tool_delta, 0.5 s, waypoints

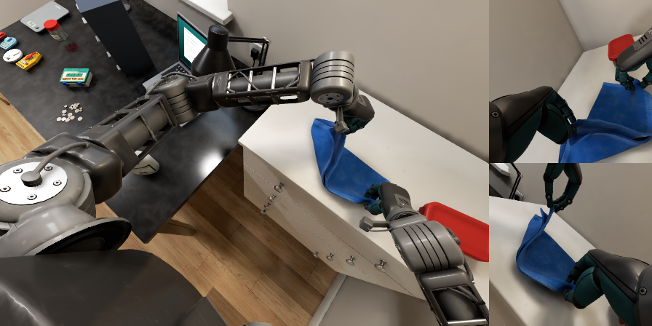R 342 563 104, 2 100 6, 44 -6 90, 7, tips 16 39 122, 21 60 125, 4 60 124, -13 57 122. L 266 483 282, 1 100 1, -98 1 -20, 2, tips 16 -42 122, 21 -59 125, 4 -58 124, -13 -55 122. Base. Head 47 69. Camera 806, 0 93 36, 100 0 0

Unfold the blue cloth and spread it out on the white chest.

R501495514500500500493t500506498i499495499m500498499r500500500 L499589527500500488498t500494498i500506498m500501500r500500500 B500500500 E496498
